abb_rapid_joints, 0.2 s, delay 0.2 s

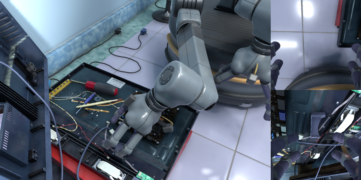R joints 18 -7 -26 68 -32 -87 11, 678 -176 128, 26 -50 -82, 94 32 10, 71, tips 22 -45 175, 22 45 174, -22 45 174, -22 -45 174. L joints -10 2 -30 123 -3 -113 118, 421 96 203, 0 0 -100, 0 -100 0, 151, tips 22 88 176, 22 -88 176, -22 -88 176, -22 88 176. Torso joints 74. Camera 975 55 666, -63 -36 -69, -51 86 2
T_ROB_R: MoveAbsJ [18.0,-6.5,-25.8,68.0,-32.5,-87.2,11.0], vmax, fine, tool0;
T_ROB_R: g_MoveTo 71.4;
T_ROB_R: Set_thumb [22.0,-45.4,175.0];
T_ROB_R: Set_index [22.1,45.2,174.0];
T_ROB_R: Set_middle [-22.1,45.1,174.1];
T_ROB_R: Set_ring [-22.1,-45.1,174.0];
T_ROB_L: MoveAbsJ [-10.0,2.1,-29.9,122.8,-3.4,-113.2,118.4], vmax, fine, tool0;
T_ROB_L: g_MoveTo 151.3;
T_ROB_L: Set_thumb [22.1,87.6,175.9];
T_ROB_L: Set_index [22.1,-87.7,175.9];
T_ROB_L: Set_middle [-22.1,-87.7,175.9];
T_ROB_L: Set_ring [-22.1,87.7,175.8];
Set_torso [73.9];

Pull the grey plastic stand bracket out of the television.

T_ROB_R: MoveAbsJ [15.5,-6.7,-22.4,83.1,-25.1,-97.8,1.3], vmax, fine, tool0;
T_ROB_R: g_MoveTo 70.9;
T_ROB_R: Set_thumb [22.0,-45.0,174.5];
T_ROB_R: Set_index [22.1,44.9,174.4];
T_ROB_R: Set_middle [-22.1,44.5,173.9];
T_ROB_R: Set_ring [-22.1,-44.3,174.0];
T_ROB_L: MoveAbsJ [-10.0,2.1,-29.9,122.8,-3.5,-113.0,118.4], vmax, fine, tool0;
